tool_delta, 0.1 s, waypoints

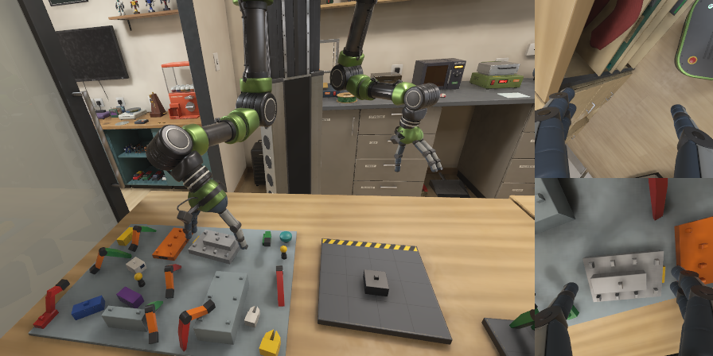R -157 418 481, -2 100 1, -93 -2 37, 126, tips 0 -73 145, 12 72 146, -12 72 147. L 473 444 803, 19 91 -38, -40 42 81, 126, tips 0 75 145, 12 -74 147, -12 -74 147. Base. Camera 1312, -4 48 87, 100 8 0

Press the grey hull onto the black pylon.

R500499517501500499491t500505500i500495500m500495500 L500500500 B500501500
